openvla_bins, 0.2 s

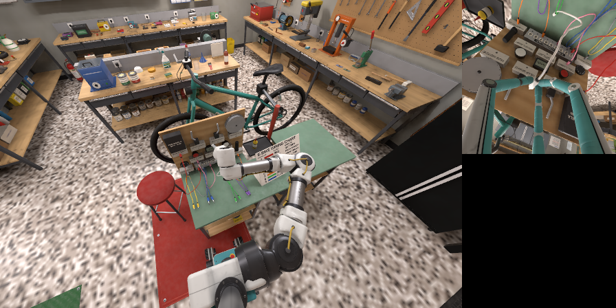R -81 -18 940, -21 -10 97, -95 25 -18, 5, tips 0 -19 198, 3 2 200, -5 1 200. Base. Camera 1165, -1 -59 -80

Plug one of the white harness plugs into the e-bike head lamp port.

125 107 96 139 125 130 22 128 128 128 128 128 128 128 128 128 128 128 128
